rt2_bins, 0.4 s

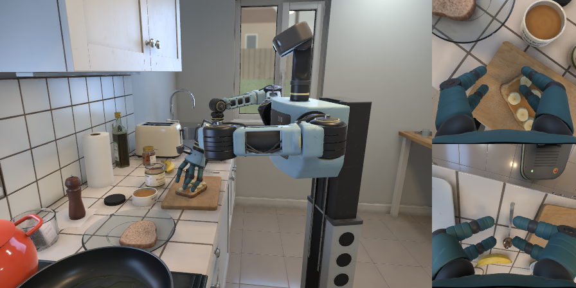R 283 -419 113, 0 0 -100, 0 100 0, 24, tips 19 -20 109, 19 20 109, -19 20 109, -19 -20 109. L 442 -83 80, 42 19 -89, 38 -92 -2, 55, tips 19 35 131, 19 -36 131, -19 -36 131, -19 36 131. Base. Camera 428 892 489, -10 -96 -25, -99 11 0

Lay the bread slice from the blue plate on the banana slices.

0 128 128 128 128 128 128 201 128 128 128 128 128 128 128 128 128 128 128 128 160 187 125 119 156 204 130 128 128 128 128 128 128 128 128 128 128 128 128 128 128 128
